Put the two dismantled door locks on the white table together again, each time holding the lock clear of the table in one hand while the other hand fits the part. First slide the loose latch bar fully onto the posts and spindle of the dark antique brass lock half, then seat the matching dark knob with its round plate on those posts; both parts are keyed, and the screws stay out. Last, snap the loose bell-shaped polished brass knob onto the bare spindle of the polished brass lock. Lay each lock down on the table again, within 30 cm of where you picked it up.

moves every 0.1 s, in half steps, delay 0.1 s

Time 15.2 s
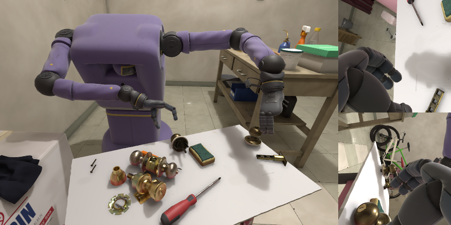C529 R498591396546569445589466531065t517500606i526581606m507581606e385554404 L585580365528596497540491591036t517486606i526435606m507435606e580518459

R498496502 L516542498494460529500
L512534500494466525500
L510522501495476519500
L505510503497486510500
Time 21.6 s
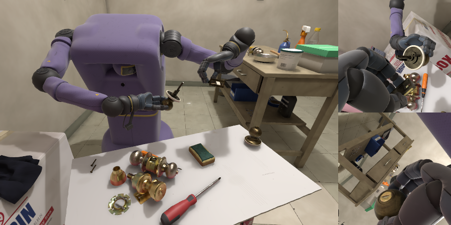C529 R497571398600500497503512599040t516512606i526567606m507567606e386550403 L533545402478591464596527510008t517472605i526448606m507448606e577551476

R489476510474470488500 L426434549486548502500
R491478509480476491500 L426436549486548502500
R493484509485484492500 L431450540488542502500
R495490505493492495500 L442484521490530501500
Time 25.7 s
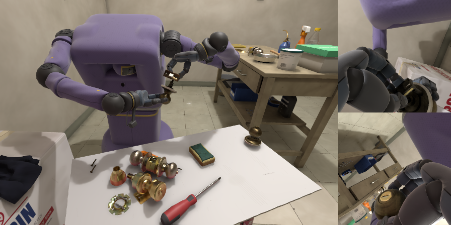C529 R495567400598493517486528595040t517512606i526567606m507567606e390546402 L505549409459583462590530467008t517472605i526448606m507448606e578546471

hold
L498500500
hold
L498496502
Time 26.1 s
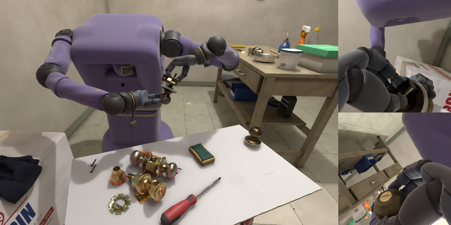C529 R495567400598493517486528595040t517512606i526567606m507567606e390546402 L504552408459583462590530467008t517472605i526448606m507448606e579546471

hold
L496502501
L493506497
L492508497
L492508497
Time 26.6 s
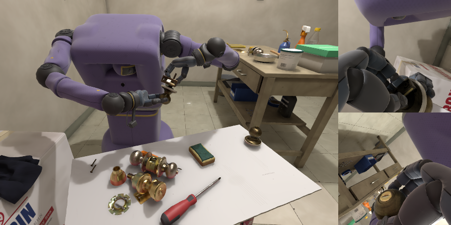C529 R495567400598493517486528595040t517512606i526567606m507567606e390546402 L503553407459583462590529467008t517472605i526448606m507448606e579545470

hold
L498500502500500500500
hold
hold
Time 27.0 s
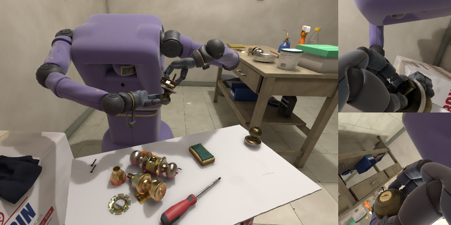C529 R495567400598493517486529595040t517512606i526567606m507567606e390546402 L503554407459583462590530467008t517472605i526448606m507448606e579545470

L501494504t504468484i500523487m500513494
L503492506t501488496i500508496m500505498
L501492504t500501500i500499500m500499500
Lt500503500i500497500m500497500
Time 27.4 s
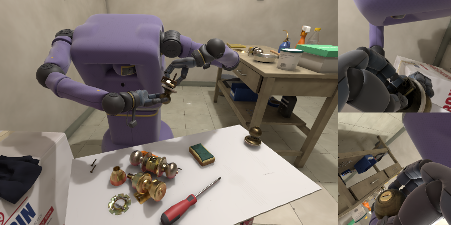C529 R495567400598493517486529595040t517512606i526567606m507567606e390546402 L503553407459583462590530467012t517474606i526447606m507447606e579545471

Lt500504500i500495500m500495500
Lt500517500i500483500m500483500
Lt500529499i500471500m500476501
L501494504t500524500i500477500m500478500
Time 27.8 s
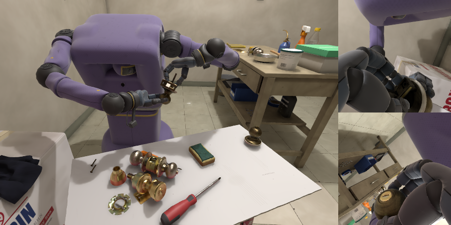C529 R495567400598493517486528595040t517512606i526567606m507567606e390546402 L503553407459583462590530467050t517493606i526427607m507427607e579545470

L510476513t500514499
L519456519i500495499
L524446525
L528446524500498500500
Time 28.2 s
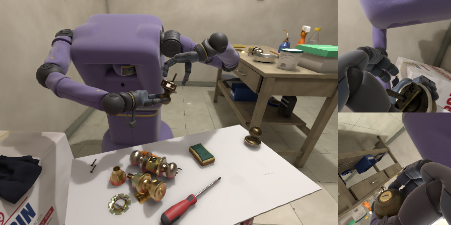C529 R495567400598493517486528595040t517512606i526567606m507567606e390546402 L507546410459583462590530467066t517501605i526419606m507419606e578547472

L541458518500490498500
L554478510501478496500
L564508499501466494500
L573532489501458492500
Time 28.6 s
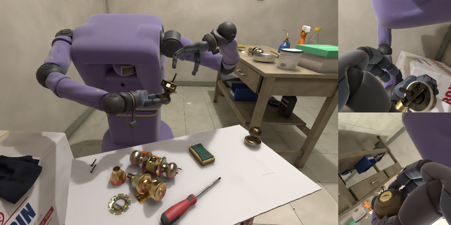C529 R495567400598493517486528595040t517512606i526567606m507567606e390546402 L519542412467584457594528482066t517501605i526419606m507419606e576554476

L577542485501454490500
L576542483501452490500
L576542483501452490500
L576542483501452490500e480518541
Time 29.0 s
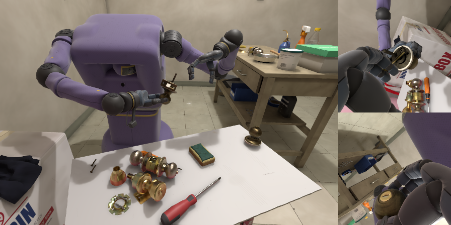C529 R495567400598493517486528595040t517512606i526567606m507567606e390546402 L536552407490586449596521516066t517501605i526419606m507419606e570563486

L574542483501454490500
L576542483501454490500
L576542481501452492500
L576542481499452492500
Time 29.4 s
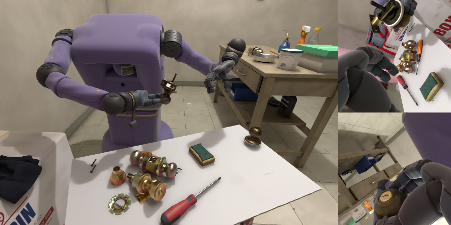C529 R495567400598493517486528595040t517512606i526567606m507567606e390546402 L556563402516586452584514553066t517501605i526419606m507419606e566567493

L574542481499452490500
L576542481501454490500
L574544479501456490500
L568546478501462492500
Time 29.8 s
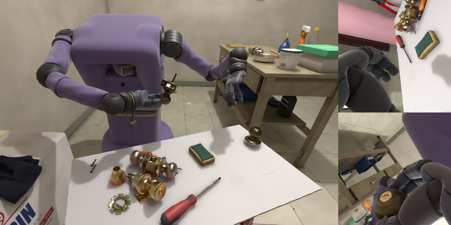C529 R495567400598493517486528595040t517512606i526567606m507567606e390546402 L572572399535585460565509576066t517501605i526419606m507419606e563569496

L549544479499476494500
L534540483499490496500
L517522491500496498500
hold
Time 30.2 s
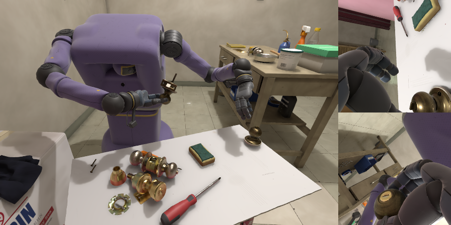C529 R495567400598493517486528595040t517512606i526567606m507567606e390546402 L580581395542584464556507583066t517501605i526419606m507419606e562571495

hold
hold
L498498502
L487488506500508502500t500486500i500512500m500512500
L465470511503520506500
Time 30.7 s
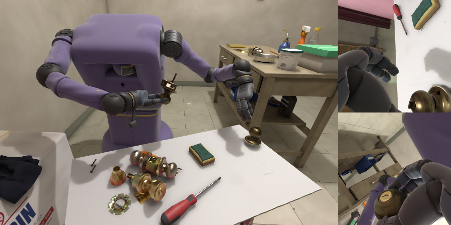C529 R495567400598493517486528595040t517512606i526567606m507567606e390546402 L579581395541584464557507582063t517499605i526421606m507421607e562571495

L442452519503532510500t500486500i500512500m500512500
L427440525506542511500t500495500i500503500m500501500
L421434528506546513500t501481497i500513497m500507499
L419434528506548513500t500495500i500505499m500503500
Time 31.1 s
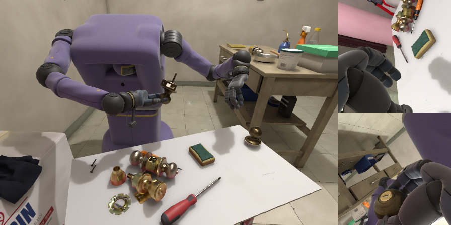C529 R495567400598493517486528595040t517512606i526567606m507567606e390546402 L562568400519588457580511559031t517481605i526434606m507434606e566567494

L417432526506548513500t501480496i500517496m500509498
L417432526506548513500t499507501i500498501m500498501
L417434526506548513500t499508501
L419434526506548513500
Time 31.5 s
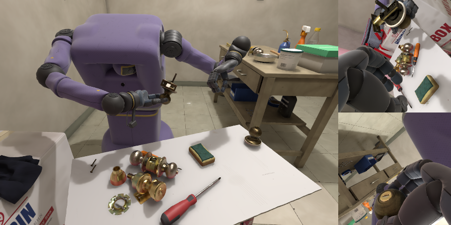C529 R495567400598493517486528595040t517512606i526567606m507567606e390546402 L544554406495591459594517528030t517481605i526435606m507435606e571561487

L419434524506548515500
L417434524506548515500
L417434524506548513500
L417434524506548513500
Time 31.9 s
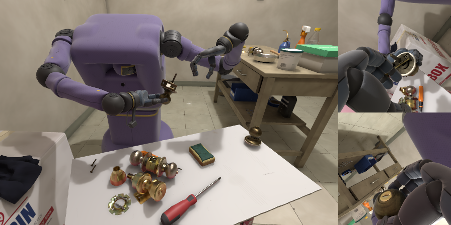C529 R495567400598493517486528595040t517512606i526567606m507567606e390546402 L527542410475591467597526498036t516485605i526434607m507434607e577550476

L420454518506542513500
Rt506547480 L424486505506534511500
L438514493503522508500
L460532488501510504500
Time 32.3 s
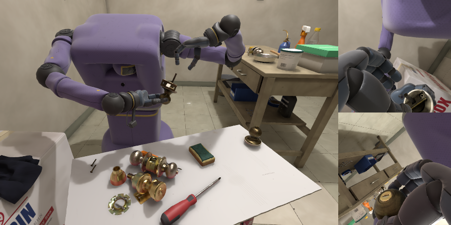C529 R495567400598493517486528595040t517512606i526567606m507567606e390546402 L510539411461590480591534474036t516485605i526434607m507434607e580538468

L480530489
L491514495
hold
hold
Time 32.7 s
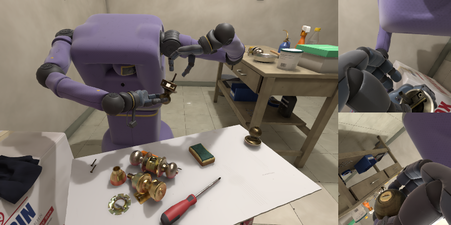C529 R495567400598493517486528595040t516512606i526567606m507567606e390546402 L509542410461590480590534474036t516485605i526434607m507434607e580537468

hold
L492510497502500498500
L484526490504500497500
L480534487504502497500
L482532488
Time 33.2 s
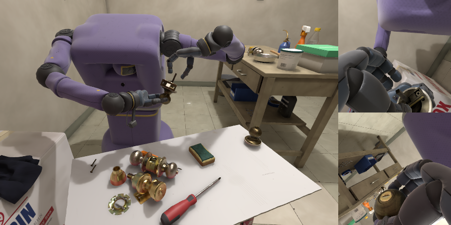C529 R495567400598493517486528595040t516512606i526567606m507567606e390546402 L506548408462591482591533474036t516485605i526434607m507434607e581534466

L484526490
L487520492
L492510497
L496502501500500500500
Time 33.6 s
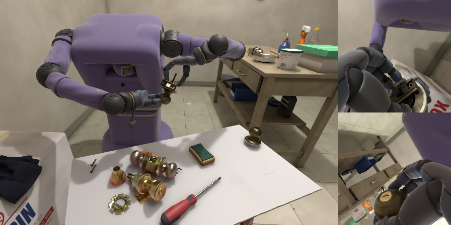C529 R495567400598493517486528595040t516512606i526567606m507567606e390546402 L504552406462591482591533474036t516485605i526434607m507434607e581531464

hold
hold
Lt500495500i500505500m500505500
hold
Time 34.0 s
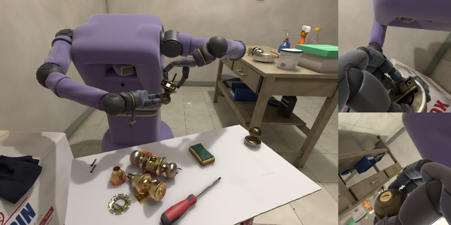C529 R495567400598493517486528595040t516512606i526567606m507567606e390546402 L504553406462591482591533474035t516485605i526435607m507435607e581531464

Lt500495500i500505500m500505500
Lt500496500i500505500m500505500
Lt500496500i500505500m500505500
Li500505500m500505500
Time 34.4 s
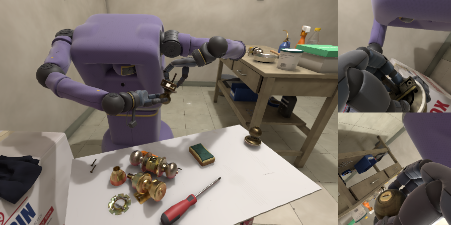C529 R495567400598493517486528595040t516512606i526567606m507567606e390546402 L504553406462591482591533474022t517479605i526441607m507441607e581531464

Lt500496500i500505500m500505500
Lt500496500i500505500m500505500
Li500505500m500505500
Lt500496500i500505500m500503500
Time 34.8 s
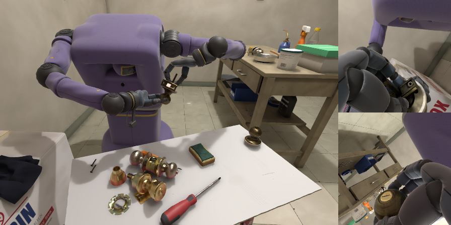C529 R495567400598493517486528595040t517512606i526567606m507567606e390546402 L504553406462591482591533474013t517475606i526446607m507446607e581531464

Lt500499500i500501500m500501500
Lt502483494i500511494m500506497
Lt504468485i500522488m500512494
Lt506458474i500529480m500517491
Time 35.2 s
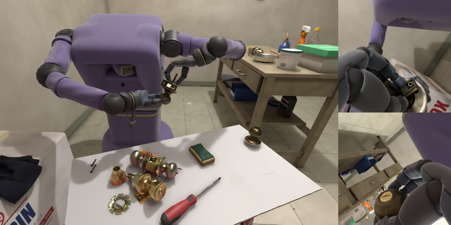C529 R495567400598493517486528595040t516512606i526567606m507567606e390546402 L504553406462591482591533474009t517473605i526448606m507448606e581531464

Lt506460476i500528481
L499496504494498501500t506460475i500529480m500518491
L499494506488498502500
L499492508484498502500
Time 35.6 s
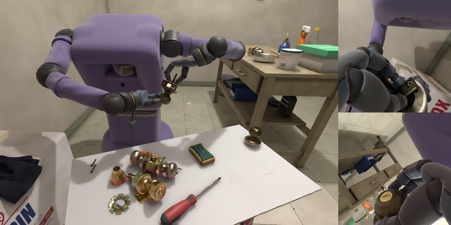C529 R495567400598493517486528595040t516512606i526567606m507567606e390546402 L504553406461590478591533474008t517472605i526448606m507448606e581534465

L499492506482498503500
L499494506484498504500
L501492506484498504500
L503484510
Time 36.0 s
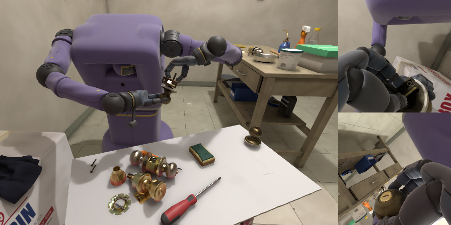C529 R495567400598493517486528595040t516512606i526567606m507567606e390546402 L504552406459585467590532471008t517472605i526448606m507448606e580541470

L508478513496500501500
L510474513
L510474513
hold
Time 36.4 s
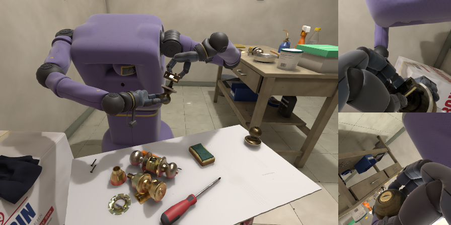C529 R495567400598493517486528595040t516512606i526567606m507567606e390546402 L506547409459584466590532471008t517472605i526448606m507448606e579543471

L501492504
Le504488501
hold
hold
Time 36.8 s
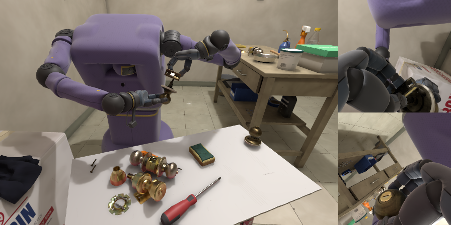C529 R495567400598493517486528595040t516512606i526567606m507567606e390546402 L506547409459584466590532471008t517472605i526448606m507448606e579542472

L494506499
L489514496
L489516494
L491514493
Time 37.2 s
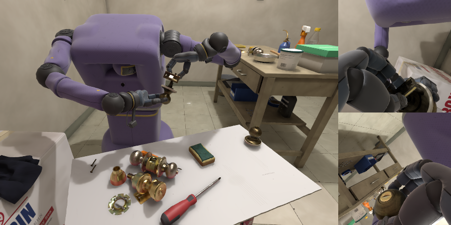C529 R495567400598493517486528595040t516512606i526567606m507567606e390546402 L505549408459584466590532471008t517472605i526448606m507448606e580541471

L493508497
hold
hold
hold
L496502501
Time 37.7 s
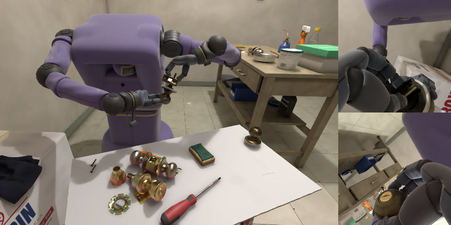C529 R495567400598493517486528595040t516512606i526567606m507567606e390546402 L504551407459585466590532471008t517472605i526448606m507448606e580541471

L492508497
L491512495
L492512497
hold
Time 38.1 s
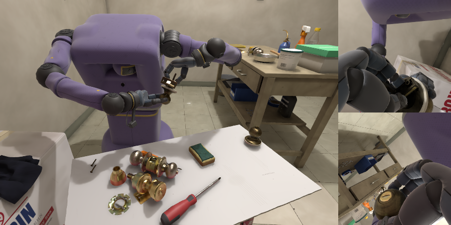C529 R495568399598493517486529595040t517512606i526567606m507567606e390546402 L502554406459584466590532471008t517472605i526448606m507448606e580540470

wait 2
Lt502478491i500516492m500509496
Lt499500500i500500501m500500501
Lt500502500i500498500m500498500
Lt500504500i500496500m500496500
Lt500509500i500490499m500490499
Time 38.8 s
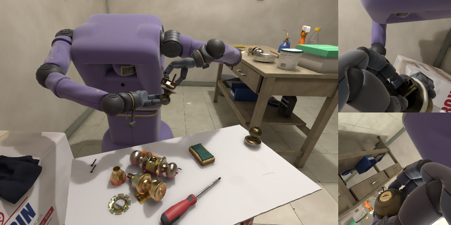C529 R495567400598493517486528595040t516512606i526567606m507567606e390546402 L502554406459584466590532471015t517475605i526445607m507445607e580540470

Lt500512500i500488499m500488499
L498498502t500508500i500492500m500492500
hold
Lt500500501
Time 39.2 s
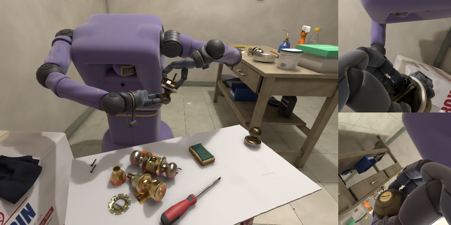C529 R495567400598493517486528595040t516512606i526567606m507567606e390546402 L502554406459584466590532471033t517484605i526436607m507436607e580540470

hold
Lt500499500
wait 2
L510476511t500512500i500489500m500489500
L519454519t500517500i500483500m500483500
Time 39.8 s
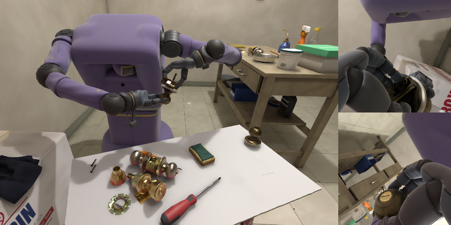C529 R495567400598493517486528595040t516512606i526567606m507567606e390546402 L504551407459584466590532471041t517488606i526431607m507431607e580540470

L524442525i500485500m500485500
L528442526
L538450523500494498500
L547464517499486496500
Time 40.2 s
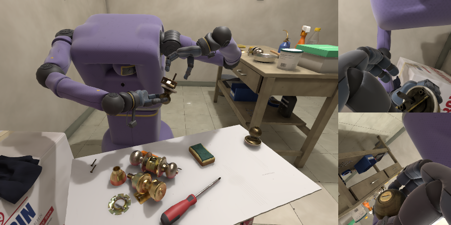C529 R495567400598493517486528595040t516512606i526567606m507567606e390546402 L510541411460585465591531472065t517500605i526420607m507420607e579545473

L559496506499472494500
L572528492499458490500
L579544485501452490500
L579544485501452490500
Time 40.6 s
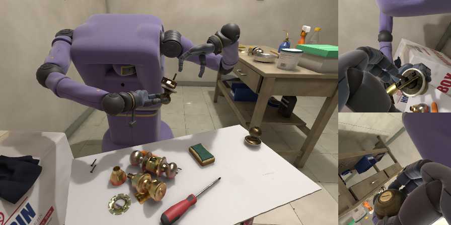C529 R495567400598493517486528595040t516512606i526567606m507567606e390546402 L526546409476586455597526498066t517500605i526419607m507419607e575556481

L579544485500452488500
L578544483498452488500
L576544483498452488500
L576544483498452488500
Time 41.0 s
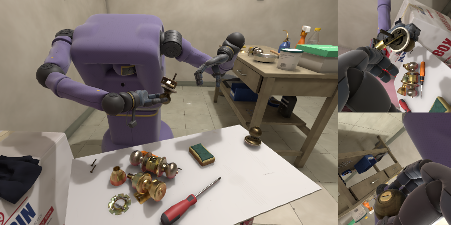C529 R495567400598493517486528595040t516512606i526567606m507567606e390546402 L544556405500587451593518533066t517500605i526419607m507419607e569563491

L578544483498454488500
L578544483499454490500
L578544483501452490500
L576544483501452490500e492502515
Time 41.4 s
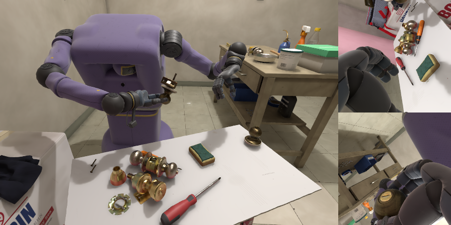C529 R495567400598493517486528595040t516512606i526567606m507567606e390546402 L564568401527586457574511567066t517500605i526419607m507419607e565566496

L574546481499456490500
L570548478499462490500
L553546478499476492500
L534540483499488496500
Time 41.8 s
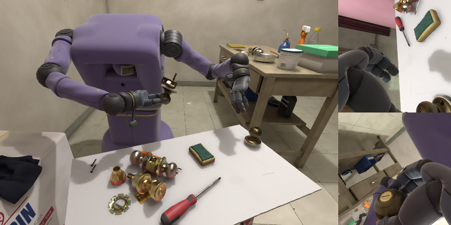C529 R495567400598493517486528595040t516512606i526567606m507567606e390546403 L577578397540584464558507581066t517500605i526419607m507419607e564567497

L515522492
L504506497
hold
hold
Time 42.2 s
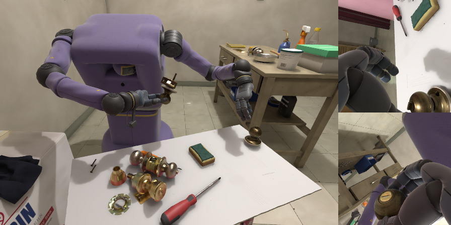C529 R495567400598493517486528595040t516512606i526567606m507567606e390546402 L579581395542584464556507583066t517500605i526419607m507419607e563568496

hold
hold
L498494502
hold
L498494502
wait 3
L509518493
